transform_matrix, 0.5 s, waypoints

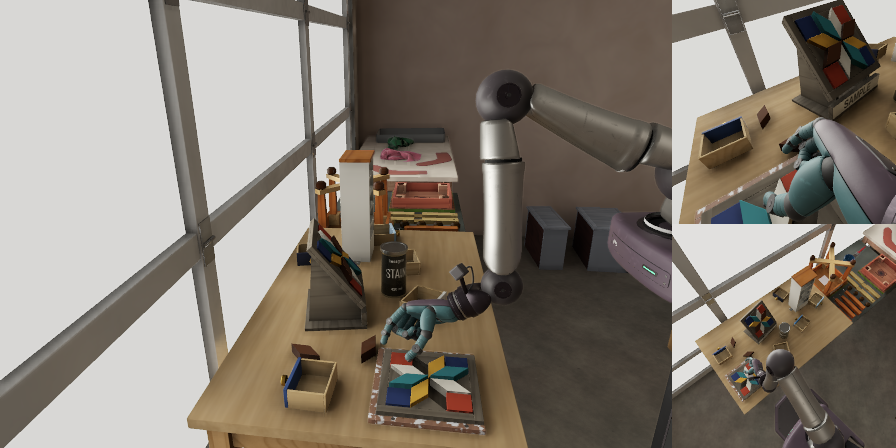R 576 31 63, 57 48 -66, 65 -76 0, 36, tips 15 12 124, 15 82 125, 6 44 74, -10 40 65, -21 39 59. Base. Camera 635 830 628, 6 -93 -35, -100 -5 -4
matrix: 0.506 0.645 0.573 0.576 0.427 -0.764 0.484 0.031 0.750 -0.001 -0.662 0.063; gripper: 0.036; thumb: 0.015 0.012 0.124; index: 0.015 0.082 0.125; middle: 0.006 0.044 0.074; ring: -0.010 0.040 0.065; little: -0.021 0.039 0.059
base: 0.000 0.000 0.000

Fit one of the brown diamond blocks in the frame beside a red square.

matrix: 0.526 0.695 0.490 0.610 0.508 -0.719 0.474 -0.060 0.682 0.000 -0.731 0.068; thumb: 0.015 0.011 0.124; ring: -0.010 0.040 0.066
